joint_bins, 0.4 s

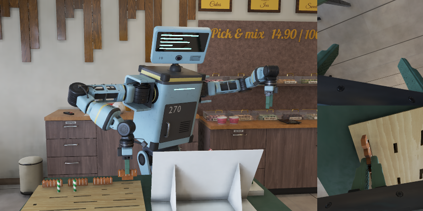R joints 90 108 -112 135 -113 63 -24, 193 -456 886, 0 0 -100, 83 -55 0, 7. L joints 111 72 -78 102 97 -108 52, 415 431 1151, 0 -1 -100, -35 94 0, 110. Torso joints 494. Base. Camera 1323 -1241 1367, -75 65 -12, 66 76 0

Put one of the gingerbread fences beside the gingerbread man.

143 107 175 136 168 176 119 18 128 128 128 128 128 128 128 255 128 128 128 128
